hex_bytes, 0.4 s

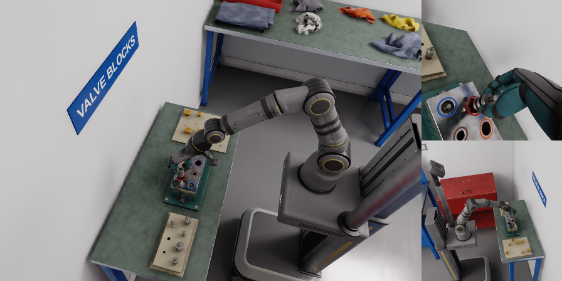R -30 887 559, 0 100 -1, -99 0 -15, 20, tips 12 22 105, 20 54 105, 5 56 106. Base. Camera 1018, 7 78 62, 100 -9 0

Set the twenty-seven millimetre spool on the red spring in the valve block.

7FC7FE87C800800800EF0800800800800800800800800800800800800
